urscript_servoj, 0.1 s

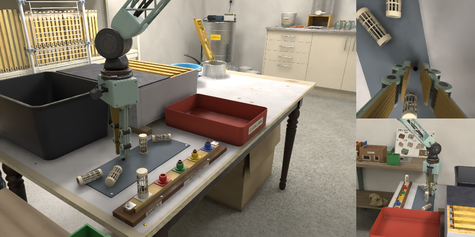R joints -28 61 74 0 44 -45, 873 444 806, 0 0 -100, 95 -31 0, 22. Torso joints 148. Camera 219 1003 1250, 56 -74 -37, -79 -61 0
servoj([-0.4837, 1.0694, 1.2982, 0.0050, 0.7726, -0.7795])
rq_move(223)
set_torso([0.148])

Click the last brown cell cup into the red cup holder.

servoj([-0.4869, 1.0818, 1.2968, -0.0074, 0.7589, -0.7675])
rq_move(255)
